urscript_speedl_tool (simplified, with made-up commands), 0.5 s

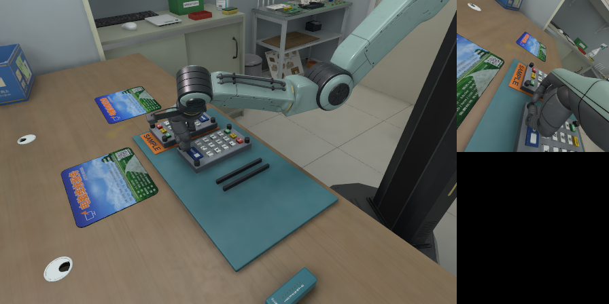R -144 482 642, 0 100 0, -39 0 92, 0, tips 21 42 129, 24 69 131, 8 53 76, -13 51 67. Base. Camera 522, -2 62 78, 100 2 0

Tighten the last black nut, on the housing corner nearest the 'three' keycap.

speedl(in_tool([-0.002, -0.004, 0.000, 0.04, 0.01, 1.05]), a=5)
rq_move(255)
set_thumb([0.000, 0.000, 0.000])
set_index([0.000, 0.000, 0.000])
set_middle([0.000, 0.000, 0.000])
set_ring([0.000, 0.000, 0.000])
set_base([0.000, 0.000, 0.000])
